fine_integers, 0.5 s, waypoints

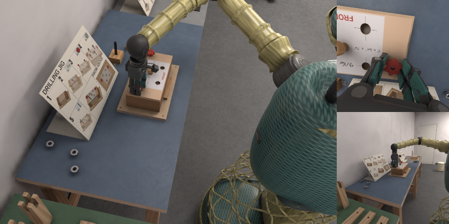R 683 -245 131, 0 0 -100, 29 96 0, 38. Base. Camera 560 636 1115, -2 -61 -79, -99 -7 7
68325,-24491,13142,4562,31031,-23,3770,0,0,0

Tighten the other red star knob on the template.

68320,-24446,13209,19109,24903,-61,4,-2,2,-1
